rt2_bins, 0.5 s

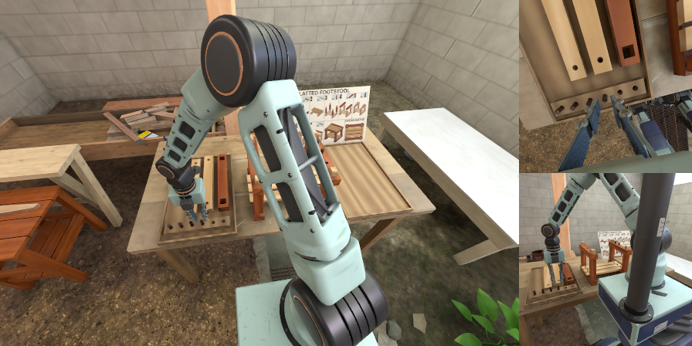R 377 290 814, 0 0 -100, -1 -100 0, 26. Base. Camera -3 123 1458, 65 -10 -75, -15 -99 0

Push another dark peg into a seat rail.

0 129 129 110 128 128 128 207 128 128 128
